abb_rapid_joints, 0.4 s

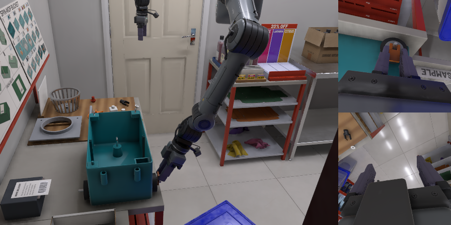R joints 101 49 -118 95 -70 6 136, 501 -329 344, 0 0 -100, 0 -100 0, 94. L joints -30 75 -38 89 8 -16 95, 239 584 69, 44 15 -88, -33 94 0, 25. Torso joints 707. Base. Camera 133 1425 795, 9 -87 -48, -99 -13 4
T_ROB_R: MoveAbsJ [101.5,49.1,-118.1,95.5,-70.0,5.6,135.5], vmax, fine, tool0;
T_ROB_R: g_MoveTo 94.0;
T_ROB_L: MoveAbsJ [-30.3,75.4,-38.4,88.9,7.9,-15.5,94.8], vmax, fine, tool0;
T_ROB_L: g_MoveTo 25.0;
Set_torso [707.2];
Set_base [0.0,0.0,0.0];

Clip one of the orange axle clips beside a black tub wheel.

T_ROB_R: MoveAbsJ [101.5,49.2,-118.1,95.4,-70.1,5.6,135.5], vmax, fine, tool0;
T_ROB_L: MoveAbsJ [-29.1,73.1,-38.6,87.0,7.4,-15.1,93.2], vmax, fine, tool0;
T_ROB_L: g_MoveTo 12.8;
Set_base [-0.1,0.2,0.0];
